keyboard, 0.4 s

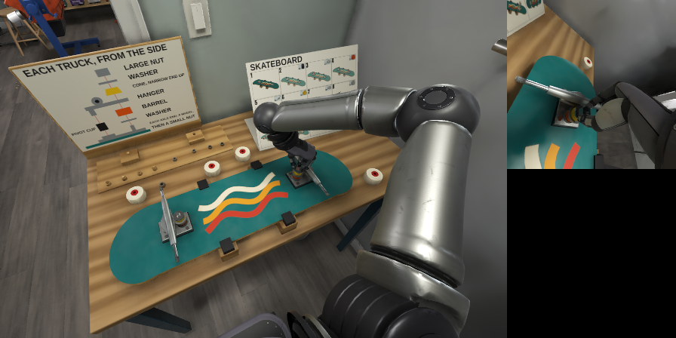R 131 509 410, 0 100 0, 100 0 -7, 5, tips 13 26 104, 13 51 105, 6 37 53, -8 36 46. Base. Head -25 52. Camera 635, 0 79 62, 100 0 0

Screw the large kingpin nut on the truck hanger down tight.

> d1 w1 q41 z7 thumb 0 -10 1 index 0 9 1
